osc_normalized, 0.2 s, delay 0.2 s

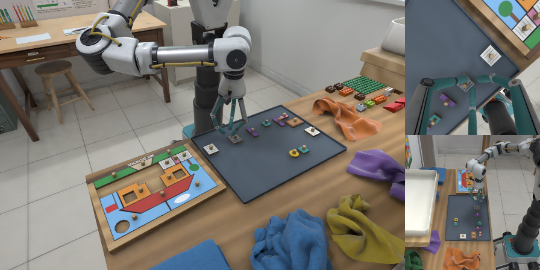R 413 -181 784, -1 0 -100, -98 -20 1, 21, tips 0 -17 199, 15 9 199, -15 9 199. Base. Camera 912 -582 1288, -66 39 -64, 52 86 -1

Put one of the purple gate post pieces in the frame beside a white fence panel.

[0.005, 0.189, -0.065, -0.001, -0.005, 0.000, 0.76, 0.000, 0.000, 0.000, 0.000, 0.000, 0.000, 0.000, 0.000, 0.000, 0.000, 0.000, 0.000]
